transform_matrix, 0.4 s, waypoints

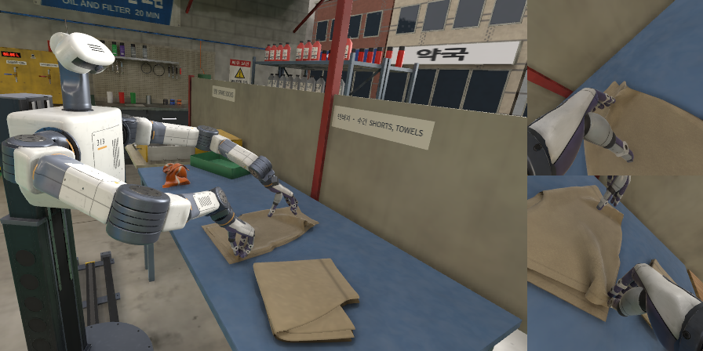R 546 -11 35, 0 -1 -100, 86 51 -1, 0, tips 14 38 125, 21 51 126, 2 49 126, -13 47 122, -27 49 110. L 699 254 64, 3 -3 -100, -91 -41 -2, 96, tips 15 11 123, 21 -102 125, 4 -104 125, -13 -105 121, -27 -100 105. Base. Camera 601 -886 580, 1 95 -30, 100 2 8
right matrix: -0.507 0.862 -0.002 0.546 0.862 0.507 -0.007 -0.011 -0.005 -0.006 -1.000 0.035; gripper: 0.000; thumb: 0.014 0.038 0.125; index: 0.021 0.051 0.126; middle: 0.002 0.049 0.126; ring: -0.013 0.047 0.122; little: -0.027 0.049 0.110
left matrix: 0.404 -0.914 0.031 0.699 -0.914 -0.405 -0.032 0.254 0.042 -0.016 -0.999 0.064; gripper: 0.096; thumb: 0.015 0.011 0.123; index: 0.021 -0.102 0.125; middle: 0.004 -0.104 0.125; ring: -0.013 -0.105 0.121; little: -0.027 -0.100 0.105
base: 0.000 0.000 0.000

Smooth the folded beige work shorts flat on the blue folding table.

right matrix: -0.507 0.862 -0.002 0.546 0.862 0.507 -0.008 -0.011 -0.005 -0.006 -1.000 0.034; thumb: 0.020 0.078 0.103; index: 0.018 0.027 0.114; middle: 0.005 0.037 0.119; little: -0.027 0.050 0.110
left matrix: 0.417 -0.909 0.025 0.681 -0.908 -0.418 -0.042 0.237 0.049 -0.005 -0.999 0.050; index: 0.021 -0.104 0.125; ring: -0.013 -0.104 0.122; little: -0.028 -0.102 0.103
